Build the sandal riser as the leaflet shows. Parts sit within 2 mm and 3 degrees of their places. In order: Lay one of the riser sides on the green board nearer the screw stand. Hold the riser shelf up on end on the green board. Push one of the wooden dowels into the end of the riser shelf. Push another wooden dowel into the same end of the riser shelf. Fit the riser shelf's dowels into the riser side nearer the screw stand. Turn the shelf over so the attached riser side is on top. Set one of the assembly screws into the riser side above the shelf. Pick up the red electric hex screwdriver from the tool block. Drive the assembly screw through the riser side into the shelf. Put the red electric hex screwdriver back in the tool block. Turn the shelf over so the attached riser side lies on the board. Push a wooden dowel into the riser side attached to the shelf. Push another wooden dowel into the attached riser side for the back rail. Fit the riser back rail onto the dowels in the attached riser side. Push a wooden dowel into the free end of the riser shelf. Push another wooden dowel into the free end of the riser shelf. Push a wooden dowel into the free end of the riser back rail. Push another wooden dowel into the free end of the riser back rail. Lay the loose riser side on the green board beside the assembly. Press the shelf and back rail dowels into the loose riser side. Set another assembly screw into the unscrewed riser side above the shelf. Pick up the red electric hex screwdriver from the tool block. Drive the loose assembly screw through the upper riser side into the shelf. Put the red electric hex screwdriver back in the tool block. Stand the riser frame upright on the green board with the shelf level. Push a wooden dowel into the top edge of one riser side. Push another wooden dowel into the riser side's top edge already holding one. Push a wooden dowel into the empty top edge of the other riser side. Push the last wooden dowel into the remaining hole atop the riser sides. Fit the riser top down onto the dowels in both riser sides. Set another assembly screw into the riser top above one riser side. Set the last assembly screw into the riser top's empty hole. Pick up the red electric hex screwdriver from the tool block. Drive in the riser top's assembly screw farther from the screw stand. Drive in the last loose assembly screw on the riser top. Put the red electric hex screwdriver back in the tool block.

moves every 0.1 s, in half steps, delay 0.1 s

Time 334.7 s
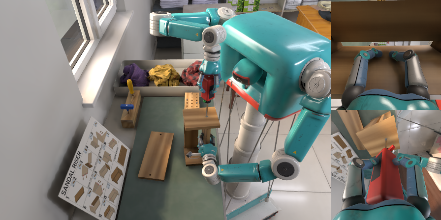C543 R534660451492597477549484414035t500472622i527500622m500521622r478500622e488618514 L534734453500500600431428500019t500518621i519500622m500486622r487500622e599704388

Ri456504467r542504465 Li459499467m499540460r539499456
Ri456504467r542504465 Li459499467m499540460r539499456
Ri456504467r542504465 Li459499467m499540460r540499456
Ri456504467r542504465 Li459499466m499540459r540499455
Ri456504467r542504465 Li459499466m499540460r539499456
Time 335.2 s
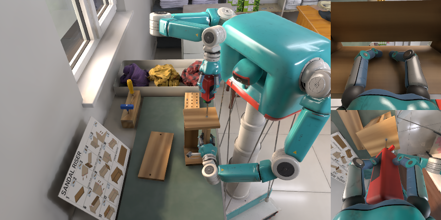C543 R534661451492597477549484415035t500472622i528500622m500521622r478500622e488618514 L534734453501500600431427501019t500518621i519500623m500486622r487500622e599704388

Ri456504467m499459466r542504465 Li459499466m499540460r540499456
Ri456504467r542504465 Li459499466m499540460r540499456
Ri456504467r542504465 Lt500471479i459499466m499540460r540499456
Ri456504467m499458465r542504465 Li459499466m499540460r540499456
Ri456504467r542504465 Li459499466m499540460r539499456
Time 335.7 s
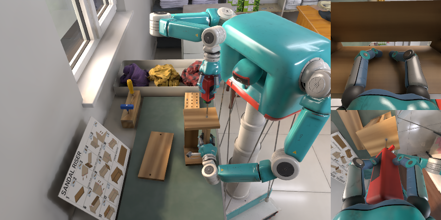C543 R534661451492597477550484415035t500472622i528500622m500521622r478500622e488618514 L534734453501500600431427501019t500518621i519500623m500486622r487500622e599704388

Rt500532481i456504467r542504465 Li459499466m499540460r539499456
Ri456504467r542504465 Li459499466m499540460r539499456
Ri456504467r542504465 Li459499466m499540460r540499456
Ri456504467r542504465 Li459499466m499540460r540499456
Ri456504467r542504465 Li459499466m499540460r540499456
Ri456504467r542504465 Li459499466m499540460r540499456
R500508500i456504467r542504465 Li459499466m499540460r540499456
R500512500i456504467r542504465 Li459499466m499540460r540499456
R498516501i456504467m499459466r542504465 Li459499466m499540460r540499456
R498518501i456504467r542504465 Li459499466m499540460r539499456
R498520501t500533480i456500468m500458465r542500464 Li459499466m499540460r539499456
hold
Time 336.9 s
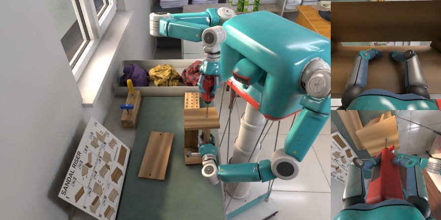C543 R534661450492597477549484415035t500472622i528500622m500521622r478500622e488618514 L534734453501500600431427501019t500518621i519500623m500486622r487500622e599704388

R500496500500500500500 L500496500501500502500
hold
Li459499466m499540460r539499456
R501498502 Li459499465m499540460r539499456
Li459499465m499540460r539499456
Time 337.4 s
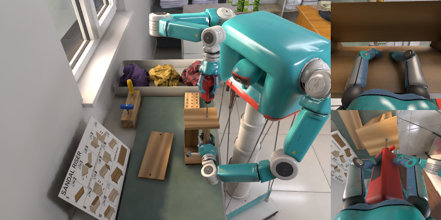C543 R534661450492597477551484416035t500472622i527500622m500521622r478500622e488618514 L534734453502500600431427501019t500519622i519500623m500486622r487500622e598704388

R500498500
R502502499
R503508500
R501514502
R501520502
R501522502
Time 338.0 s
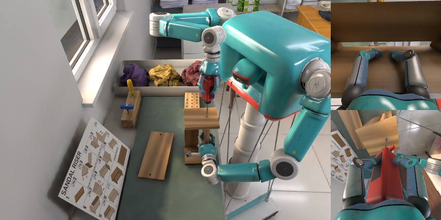C543 R534661450492597476551483416035t500472622i527500622m500521622r478500622e488618514 L534734453502500600431427502019t500519622i519500623m500486622r487500622e598704388

hold
R498522501
R498524501
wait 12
R501526502
hold
hold
R500496500500500500500 L500496500501500502500
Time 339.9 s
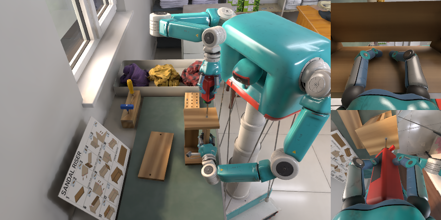C543 R534661450492597476551483416035t500472622i527500621m500521622r478500622e488618514 L534734453502500600431427502019t500519622i519500623m500486622r487500622e598704388

Li459499465m499540461r539499456
hold
hold
hold
R502504499
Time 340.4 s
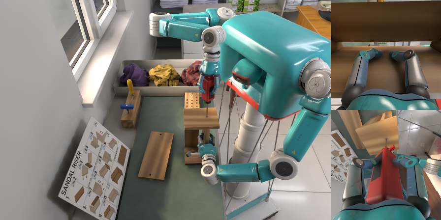C543 R534661450492597476552484416035t500472622i527500622m500521622r478500622e488618514 L534734453503500600431427502019t500519622i519500623m500486622r487500622e598704388

R502510499
R501516502
R501522502
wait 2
R500522500
hold
R501524502
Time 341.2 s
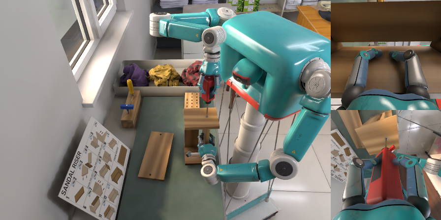C543 R534661450492597476552483416035t500472622i527500621m500521622r478500622e488618514 L534734453503500600432427502019t500519622i519500623m500486622r487500622e598704389

hold
hold
R498524501
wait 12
R501526502
hold
hold
R498528501
hold
hold
hold
hold
hold
hold
hold
Li459499464m499540461r539500457
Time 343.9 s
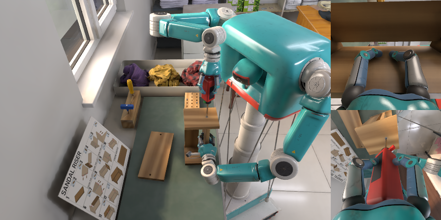C543 R534661450492597475552483416035t500472622i527500621m500521622r478500622e488618514 L534734453503500600432427502019t500519622i519500623m500486622r487500622e598704388

Lm499540461
Lm499540461
Lm499540461
Lm499540461
Lm499540461
Lm499540461
Lm499540461
Lm499540461
Lm499540462
Lm499540462
R500530503 Lm499540462
Lm499540462
Lm499540462
Lm499540462
Lm499540462
R498532501 Lm499540462
Lm499540462
Lm499540462
R500496500500500500500 L500496500501500502500m499540462
Lm499540462
